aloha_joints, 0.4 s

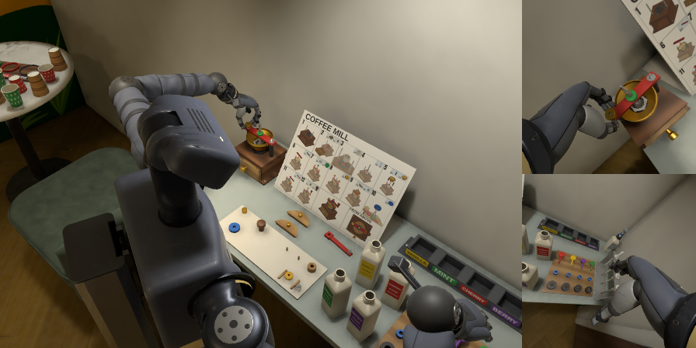R joints 98 85 -79 131 -104 78 -133, 441 -329 1140, 0 0 -100, 100 0 0, 96, tips 15 -12 123, 21 106 124, 4 106 125, -13 107 122, -28 104 102. L joints 73 98 -91 86 99 -36 -8, 437 633 966, -1 -1 -100, -99 -13 1, 27, tips 15 -26 124, 24 -68 126, 6 -68 125, -10 -42 58, -22 -41 53. Torso joints 748. Base. Camera -23 -544 1939, 28 66 -70, 91 -41 -1
[1.269, 1.704, -1.583, 1.504, 1.721, -0.628, -0.132, 0.28, 0.015, -0.026, 0.124, 0.024, -0.068, 0.126, 0.006, -0.068, 0.125, -0.010, -0.042, 0.058, -0.022, -0.041, 0.053, 1.706, 1.482, -1.382, 2.279, -1.815, 1.359, -2.321, 1.00, 0.015, -0.012, 0.123, 0.021, 0.106, 0.124, 0.004, 0.106, 0.125, -0.013, 0.107, 0.122, -0.028, 0.104, 0.102, 0.748, 0.000, 0.000, 0.000]

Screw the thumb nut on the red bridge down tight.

[1.208, 1.694, -1.518, 1.665, 1.082, -0.782, 0.895, 0.29, 0.015, -0.025, 0.124, 0.024, -0.069, 0.126, 0.006, -0.069, 0.125, -0.010, -0.039, 0.062, -0.022, -0.040, 0.057, 1.706, 1.481, -1.383, 2.280, -1.817, 1.359, -2.320, 1.00, 0.015, -0.012, 0.123, 0.021, 0.106, 0.124, 0.004, 0.106, 0.125, -0.013, 0.107, 0.122, -0.028, 0.104, 0.102, 0.748, 0.000, 0.000, 0.000]
